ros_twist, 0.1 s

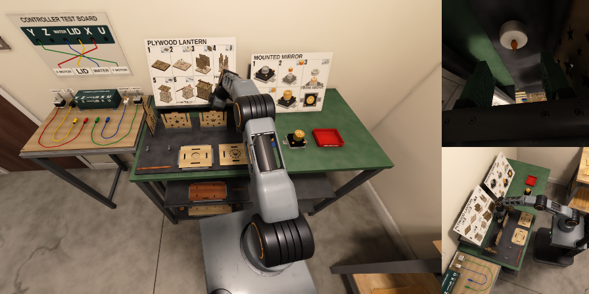R 680 56 85, 5 38 -93, -99 14 0, 60. Camera 12 152 679, 59 -12 -80, -20 -98 0

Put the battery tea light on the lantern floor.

twist: {linear: {x: -0.001, y: 0.049, z: -0.091}, angular: {x: 0.00, y: 0.00, z: 0.00}}
gripper: {position: 0.054}
